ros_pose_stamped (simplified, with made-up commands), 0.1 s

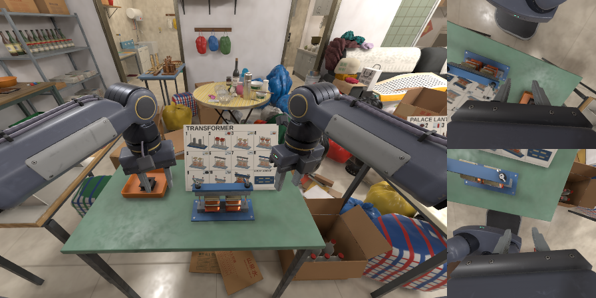R 371 -173 281, 0 0 -100, 30 -95 0, 44. L 368 167 282, 1 0 -100, -30 95 0, 44. Base. Camera 59 -1 627, 80 -1 -60, -1 -100 0
right_pose: {position: {x: 0.3711, y: -0.1731, z: 0.2811}, orientation: {x: 0.988, y: 0.154, z: 0.000, w: 0.002}}
right_gripper: {position: 0.0441}
left_pose: {position: {x: 0.3675, y: 0.1675, z: 0.2816}, orientation: {x: -0.152, y: 0.988, z: 0.000, w: 0.003}}
left_gripper: {position: 0.0444}
base: {forward: 0.0000, left: 0.0000, turn_left: 0.000}

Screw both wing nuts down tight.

finished: true
